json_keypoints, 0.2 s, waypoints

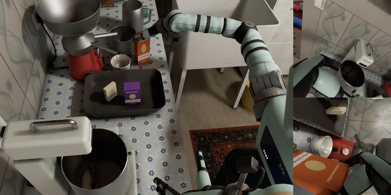R 455 -700 169, 30 -68 -67, 91 42 -1, 81, tips 13 -11 103, 17 89 104, 4 89 105. L 443 84 463, 20 -89 -40, -85 -37 39, 81, tips 13 10 103, 18 -89 104, 3 -89 105. Camera 525 281 950, -6 -62 -79, -100 9 0
{"right": {"points": [418.2, -618.8, 249.9, 408.9, -720.7, 169.6, 500.4, -678.8, 168.9], "thumb": [12.8, -10.7, 103.1], "index": [17.5, 88.9, 104.2], "middle": [3.6, 89.3, 105.2]}, "left": {"points": [419.0, 191.3, 511.6, 400.5, 65.7, 482.9, 485.5, 102.5, 443.7], "thumb": [12.7, 10.3, 103.3], "index": [17.8, -89.0, 104.3], "middle": [3.4, -89.5, 105.3]}}

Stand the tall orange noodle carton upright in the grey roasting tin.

{"right": {"points": [418.2, -618.7, 250.0, 408.9, -720.7, 169.7, 500.4, -678.8, 169.0], "thumb": [12.8, -8.7, 104.1], "index": [17.5, 86.9, 105.2], "middle": [3.6, 88.3, 105.2]}, "left": {"points": [419.2, 191.0, 511.7, 400.6, 65.5, 482.9, 485.7, 102.3, 443.7]}}
